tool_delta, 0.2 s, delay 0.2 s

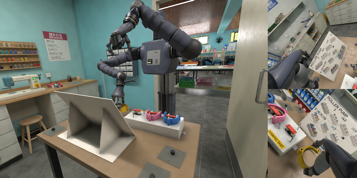R -114 323 814, 0 100 -1, -26 -1 -97, 76, tips 15 1 125, 23 92 126, 6 93 125, -10 42 57, -22 41 52. L -64 -24 616, 1 100 0, 88 0 48, 41, tips 15 -8 117, 15 -85 119, 6 -43 74, -10 -40 66, -21 -39 59. Base. Camera 415, -2 25 97, 100 7 0

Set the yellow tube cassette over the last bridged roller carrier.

R520508474500499533485t500517500i499491501m500491499r500500500l500500500 L500500500500500500501t500500500i500500500m500500499r500500500l500500500 B500500500
